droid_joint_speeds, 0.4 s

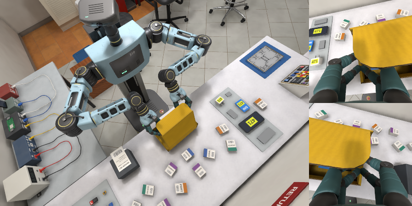R joints 99 43 -98 126 -128 79 -14, 504 -103 148, 67 2 -75, 18 -98 13, 0, tips 19 -7 131, 19 9 131, -19 5 131, -19 -7 131. L joints 76 39 -77 125 -139 95 -21, 501 93 147, 67 2 -74, -12 -98 -13, 1, tips 19 9 131, 19 -7 130, -19 -5 131, -19 7 131. Torso joints 675. Base. Camera 741 -168 962, -42 17 -89, 59 79 -13

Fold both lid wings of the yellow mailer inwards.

[-0.24, 0.01, -0.40, 0.29, -1.14, 0.19, 0.49, 1.00, -0.001, -0.003, 0.002, -0.003, 0.004, 0.002, 0.000, 0.004, 0.002, 0.000, -0.003, 0.001, 0.14, 0.06, -0.60, 0.23, -0.67, -0.05, 0.47, 1.00, 0.001, 0.006, 0.000, 0.000, -0.007, 0.003, 0.000, -0.003, 0.001, 0.000, 0.006, 0.003, 0.002, 0.000, 0.000, 0.000]
